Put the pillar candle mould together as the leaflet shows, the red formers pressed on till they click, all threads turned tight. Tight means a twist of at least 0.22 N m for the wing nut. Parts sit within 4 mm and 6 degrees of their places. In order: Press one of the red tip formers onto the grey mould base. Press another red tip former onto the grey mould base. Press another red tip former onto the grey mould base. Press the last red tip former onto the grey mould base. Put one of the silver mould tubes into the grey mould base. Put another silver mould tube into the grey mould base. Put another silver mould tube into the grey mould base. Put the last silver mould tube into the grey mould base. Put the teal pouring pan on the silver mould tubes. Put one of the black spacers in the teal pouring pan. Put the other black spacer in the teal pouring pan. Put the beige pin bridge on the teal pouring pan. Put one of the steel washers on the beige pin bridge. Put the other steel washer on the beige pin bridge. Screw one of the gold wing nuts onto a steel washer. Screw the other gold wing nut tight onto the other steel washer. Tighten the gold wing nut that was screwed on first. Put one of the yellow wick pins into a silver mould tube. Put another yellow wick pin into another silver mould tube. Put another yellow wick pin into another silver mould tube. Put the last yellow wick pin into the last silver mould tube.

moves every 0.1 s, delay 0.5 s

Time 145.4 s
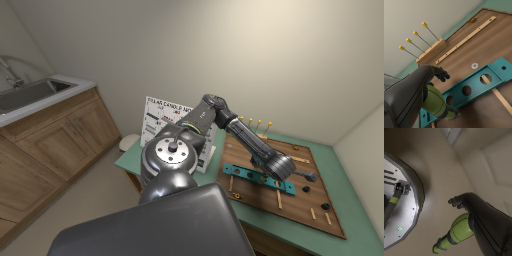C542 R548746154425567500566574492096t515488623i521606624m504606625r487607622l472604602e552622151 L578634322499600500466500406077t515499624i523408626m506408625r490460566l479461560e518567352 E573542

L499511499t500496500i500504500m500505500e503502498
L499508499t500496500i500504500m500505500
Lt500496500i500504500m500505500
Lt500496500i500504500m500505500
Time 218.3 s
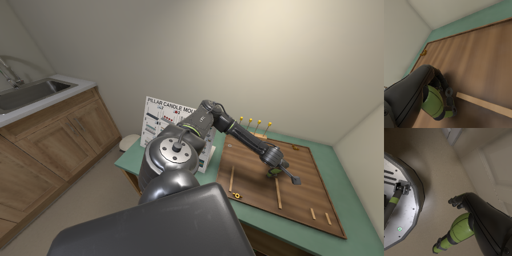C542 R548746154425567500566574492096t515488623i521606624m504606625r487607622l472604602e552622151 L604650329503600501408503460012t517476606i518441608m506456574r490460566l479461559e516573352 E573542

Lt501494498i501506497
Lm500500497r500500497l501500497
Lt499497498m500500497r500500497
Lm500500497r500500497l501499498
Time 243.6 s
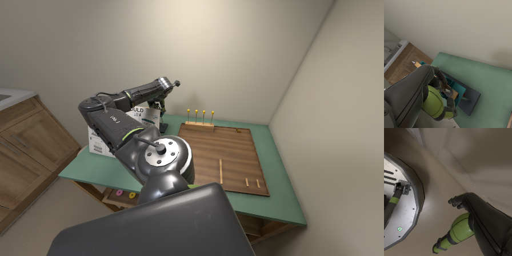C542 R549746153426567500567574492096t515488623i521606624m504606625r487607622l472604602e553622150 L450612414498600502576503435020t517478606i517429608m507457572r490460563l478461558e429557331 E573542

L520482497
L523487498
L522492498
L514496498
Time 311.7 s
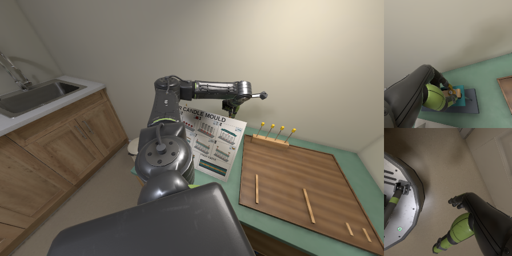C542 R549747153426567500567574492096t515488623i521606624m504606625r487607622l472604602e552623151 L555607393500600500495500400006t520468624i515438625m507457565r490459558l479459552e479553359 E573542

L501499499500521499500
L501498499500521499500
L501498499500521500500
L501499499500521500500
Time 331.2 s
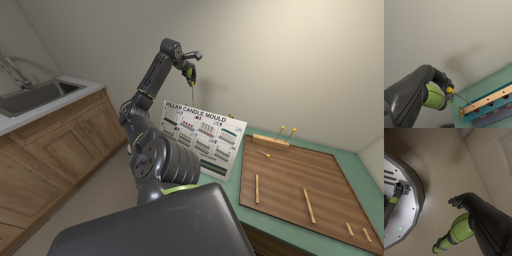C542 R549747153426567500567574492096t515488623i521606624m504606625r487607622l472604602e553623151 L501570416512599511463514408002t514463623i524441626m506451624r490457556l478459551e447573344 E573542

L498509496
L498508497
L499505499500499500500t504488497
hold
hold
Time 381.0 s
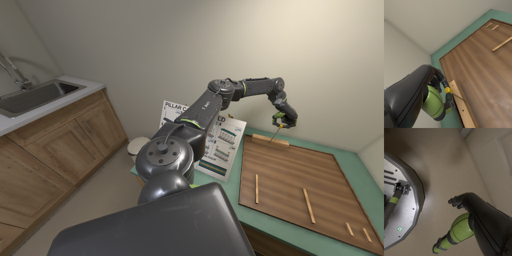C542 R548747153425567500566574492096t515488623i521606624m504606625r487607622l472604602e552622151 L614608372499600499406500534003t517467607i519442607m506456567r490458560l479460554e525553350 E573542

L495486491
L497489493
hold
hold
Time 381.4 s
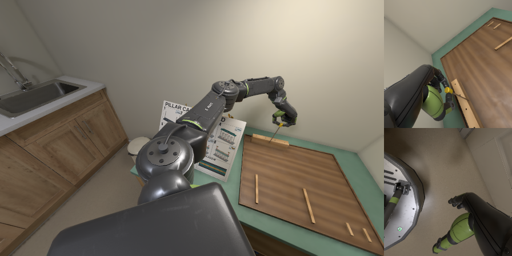C542 R548747153425567500566574492096t515488623i521606624m504606625r487607622l472604602e552622151 L614608373499600500406500534003t517467607i519442607m506456567r490458560l479460554e527553349 E573542

hold
L494483501500497500500
L488467503500494500500e484482506
L481455506499489500500t500498498i500503499e476478508
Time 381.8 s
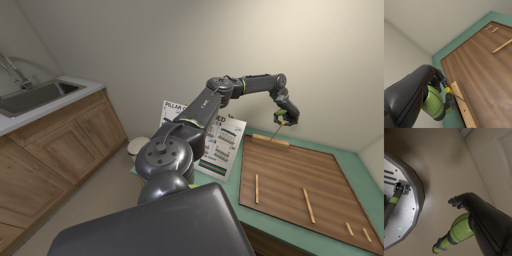C542 R548747153426567500566574492096t515488623i521606624m504606625r487607622l472604602e552622151 L613604370500600500406500534003t517467607i519442607m506456567r490458560l479460554e523551351 E573542

L475451508498485500500e469478508
L470447511498481500500e466480508
L466446513497478500500e464482506
L460450515497476500500t501497499i501504499m500500499r500500499l500499499
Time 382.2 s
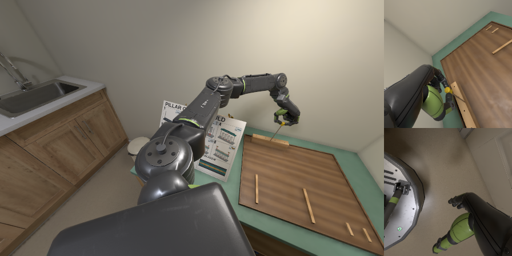C542 R548747153425567500566574492096t515488623i521606624m504606625r487607622l472604602e552622151 L612602370499600500406499533003t517467607i519442607m506456567r490458560l479460554e522550352 E573542

L453457518497475500500i501505498m500500498r500499498
L447467521497474500500t501496498m500500497l500499498
L442477523497474500500i501505497r500499498
L440487524498475499500m500499498r500499498l500499498
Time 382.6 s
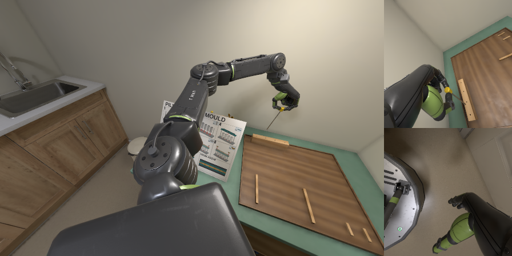C542 R548747153425567500566574492096t515488623i521606624m504606625r487607622l472604602e552622151 L603581374501600497401501512003t517467606i518442607m506456567r490458560l479460554e509541356 E573542

L439494524498476499500
L441501522498477499500
L445506520498480499500
L455513517499484500500
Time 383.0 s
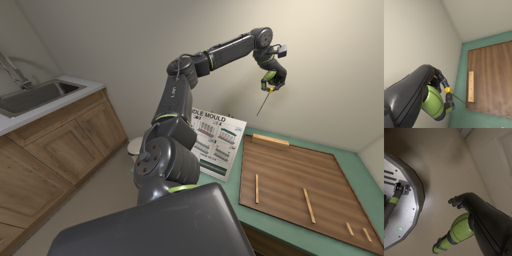C542 R548746153426567500566574492096t515488623i521606624m504606625r487607622l472604602e553622150 L584563382504600493403502475003t518467606i519442608m506456565r490458558l478459553e490538358 E573542

L466519513499488500500
L480523507499492500500
L492522502500495500500t500497498i500503498
L499514500t500499499i500502499m500501501r500501501l501501501
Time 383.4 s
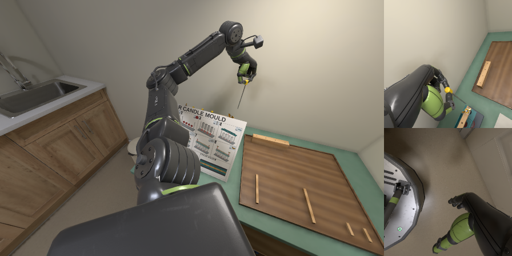C542 R549746153426567500567574492096t515488623i521606624m504606625r487607622l472604602e553622150 L559561392509599492418503443003t518467606i519442607m506455563r490457556l478458551e473549357 E573542

Lm500501502r500501502l501501502
Lm500501503r500501503l501501503
Lt499499499l500501502
hold
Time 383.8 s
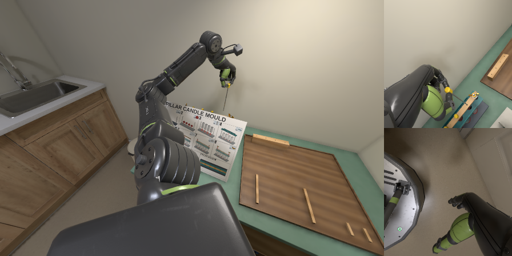C542 R549746153426567500567574492096t515488623i521606624m504606625r487607622l472604602e553622150 L544568398512599492430503428003t518467606i519442607m506455563r490457556l478458551e463558354 E573542

hold
hold
hold
hold
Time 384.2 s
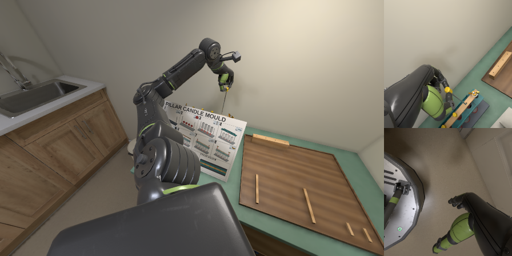C542 R548746153426567500566574492096t515488623i521606624m504606625r487607622l472604602e553622150 L544572398512599492432503427003t518467606i518442608m506456565r490458558l479459553e461560354 E573542

L501500500500500499500e502504500
L501502501501500498500
L501504502502500498500
L501504501502500498500
L501501500
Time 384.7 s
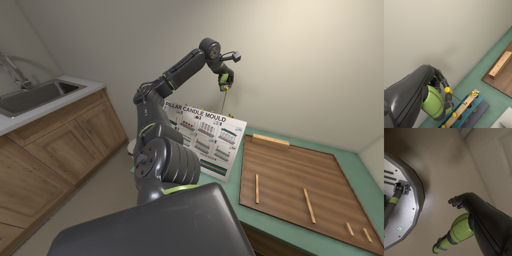C542 R549746153426567500567574492096t515488623i521606624m504606625r487607622l472604602e553622150 L544572398512599492432503427003t517467606i518442608m506456566r490458559l478460554e461560354 E573542

hold
hold
L500501496
L500504495
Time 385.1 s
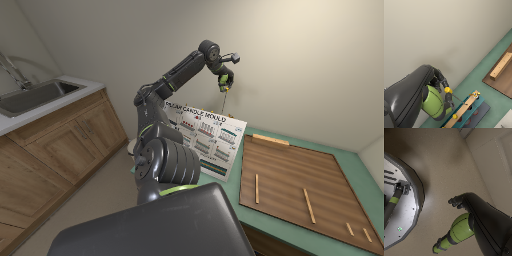C542 R549746153426567500566574492096t515488623i521606624m504606625r487607622l472604602e553622151 L544574399514599494432505427003t517467606i518442608m506456566r490458559l478460554e461562353 E573542

L500504496
L500503498
L500501499
hold
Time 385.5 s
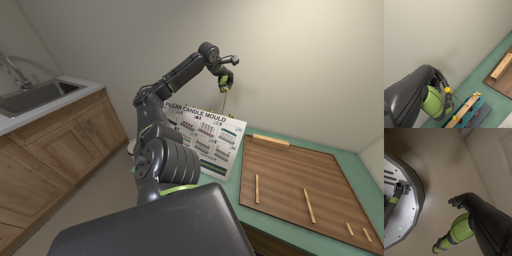C542 R549746153426567500567574492096t515488623i521606624m504606625r487607622l472604602e553622151 L545574399516599494432507427003t517467606i518442608m506456566r490458559l478460554e460562353 E573542

hold
L501500500
L501502500
L501504500
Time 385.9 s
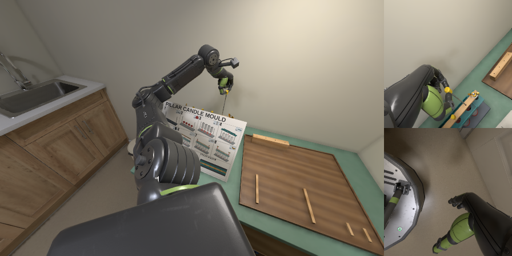C542 R549746153426567500567574492096t515488623i521606624m504606625r487607622l472604602e553622151 L545576398515599494432507427003t517467606i518442608m506456566r490458559l478460554e459563353 E573542

L500504500
L500504500
L500504500
hold
L500500499
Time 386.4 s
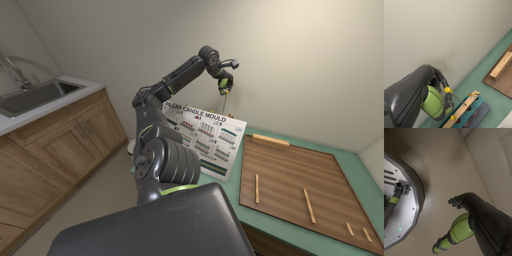C542 R549746153426567500567574492096t515488623i521606624m504606625r487607622l472604602e553622151 L545577399516599494432507427003t517467606i518442608m506456566r490458559l478460554e459563353 E573542

hold
hold
L500508498
L500518498
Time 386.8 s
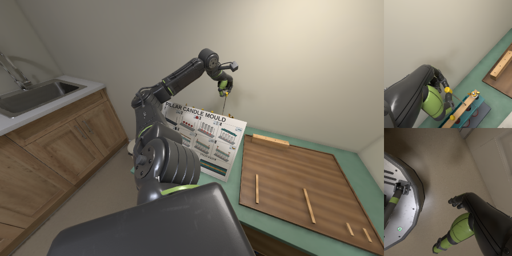C542 R549746153426567500567574492096t515488623i521606624m504606625r487607622l472604602e553622151 L545580399516599494432507427003t517467606i518442608m506456566r490458559l478460554e459564352 E573542

L500529499
L500536499e492511494
L500540498
L500539498
L499533498
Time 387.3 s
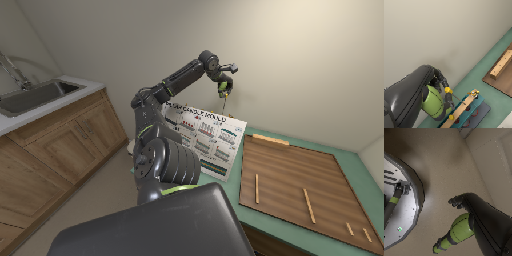C542 R549746153426567500567574492096t515488623i521606624m504606625r487607622l472604602e553622151 L545583399515599494432506427003t517467606i518442608m506456566r490458559l478460554e458564352 E573542

L499525498
L500518499
L500513499e500505499
L500509499
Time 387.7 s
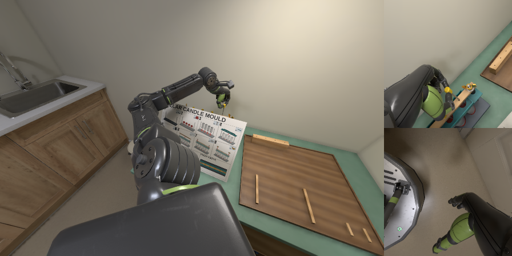C542 R549747153426567500567574492096t515488623i521606624m504606625r487607622l472604602e552623151 L545599399515599494432506427003t517467606i518442608m506456566r490458559l478460554e455568350 E573542

L500507499
L500504500i500503499m500500501l500500501
Lt500499500
L501500500
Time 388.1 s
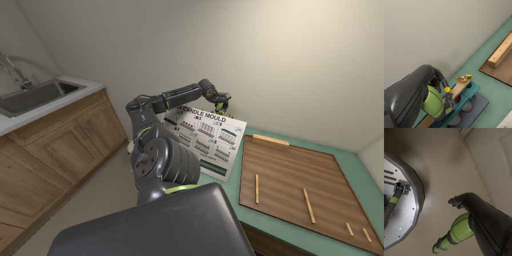C542 R549747153426567500567574492096t515488623i521606624m504606625r487607622l472604602e552623151 L545609398515599494432506427003t517467606i518442608m506456566r490458559l478460554e453569349 E573542

Lt501498499i501504498l501500499
Lt500498499m500500499r500500499l500500499
L500499499t500499500i500501500r500500499
Lt500501500i500499500m500500501r500500501l500500501
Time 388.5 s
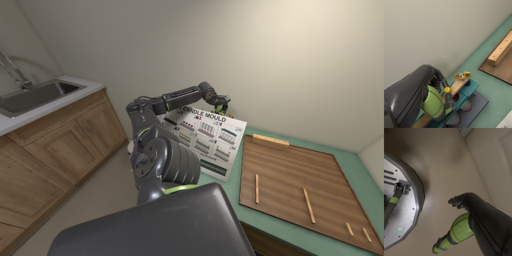C542 R549747154426567500567574492096t515488623i521606624m504606625r487607622l472604602e553622151 L545612398516599495432507427003t517467606i518442607m506456567r490458560l478460554e453570348 E573542

Lt500504501i499496500m500500501r500500501l500500501
L500499499t499506501i499495500
L500495498t498515500i498483500m500500502r500500502l500500502
L500490498t499510499i498486500m500500505r500502503
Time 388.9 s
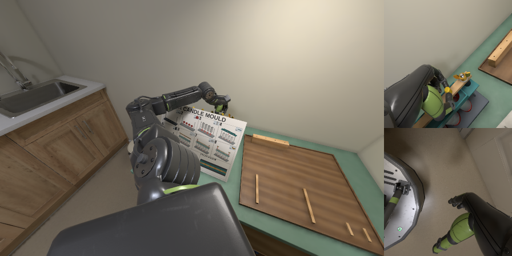C542 R549747154426567500567574492096t515488623i521606624m504606625r487607622l472604602e553622151 L545612398516599495432507427003t518467606i519442607m506456567r490458559l478460554e453570349 E573542

L501481498t500507499m500500505r500501504
L501471499m500500504r500501503l500500502
L503461498t500501500
L504454497r500500502e509494506
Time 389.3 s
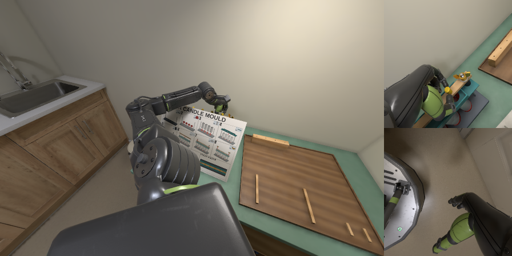C542 R549746153426567500567574492096t515488623i521606624m504606625r487607622l472604602e552622151 L544612398515599494432507427011t517472607i518437608m506456567r490458560l478460555e453570348 E573542

L505452496m500500501l501501502
L506456496
L506463496
L505471497
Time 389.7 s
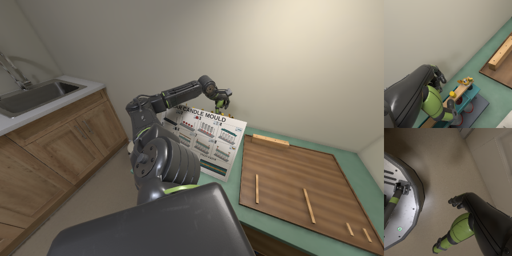C542 R549746153426567500567574492096t515488623i521606624m504606625r487607622l472604602e553622151 L545603398516599495432507427026t516482606i516425608m506456573r490460564l478460557e453569349 E573542

L502484498
L501494499
L500498499
hold
